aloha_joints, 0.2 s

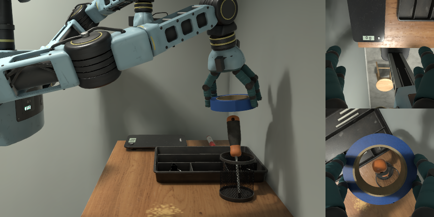R joints 100 10 -70 41 -95 93 -118, 649 -78 1125, 22 23 -95, 86 -50 8, 98, tips 19 -56 133, 19 58 132, -19 58 132, -19 -58 132. L joints 154 45 -123 93 -48 105 -50, 414 244 1229, 0 0 -100, 0 -100 0, 112, tips 19 66 131, 19 -66 131, -19 -66 131, -19 66 131. Torso joints 685. Camera 476 -940 1250, 0 99 -17, 100 0 -1
[2.684, 0.789, -2.149, 1.624, -0.840, 1.830, -0.864, 1.00, 0.019, 0.066, 0.131, 0.019, -0.066, 0.131, -0.019, -0.066, 0.131, -0.019, 0.066, 0.131, 1.741, 0.168, -1.223, 0.723, -1.664, 1.622, -2.059, 0.88, 0.019, -0.056, 0.133, 0.019, 0.058, 0.132, -0.019, 0.058, 0.132, -0.019, -0.058, 0.132, 0.685]

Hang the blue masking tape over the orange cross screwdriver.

[2.683, 0.789, -2.149, 1.624, -0.840, 1.830, -0.864, 1.00, 0.019, 0.066, 0.131, 0.019, -0.066, 0.131, -0.019, -0.066, 0.131, -0.019, 0.066, 0.131, 1.682, 0.202, -1.231, 0.776, -1.663, 1.589, -2.047, 0.74, 0.019, -0.042, 0.135, 0.020, 0.032, 0.135, -0.018, 0.031, 0.135, -0.018, -0.031, 0.135, 0.685]
